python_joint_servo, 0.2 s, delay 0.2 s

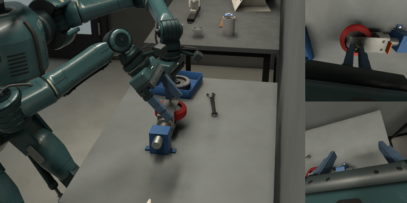R joints 88 24 -70 87 -122 82 47, 618 -61 216, 62 15 -77, 23 -97 -1, 110. L joints 108 37 -108 91 -76 83 53, 498 181 110, -1 0 -100, 4 -100 0, 13. Torso joints 257. Base. Camera 1096 -1073 804, -41 79 -46, 89 45 -3
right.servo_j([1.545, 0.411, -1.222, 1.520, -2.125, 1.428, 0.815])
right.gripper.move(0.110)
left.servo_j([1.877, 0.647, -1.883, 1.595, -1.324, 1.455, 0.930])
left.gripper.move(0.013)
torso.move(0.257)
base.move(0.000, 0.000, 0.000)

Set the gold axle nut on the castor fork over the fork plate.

right.servo_j([1.545, 0.410, -1.223, 1.521, -2.126, 1.428, 0.817])
left.servo_j([1.862, 0.648, -1.889, 1.598, -1.337, 1.438, 0.932])
left.gripper.move(0.000)
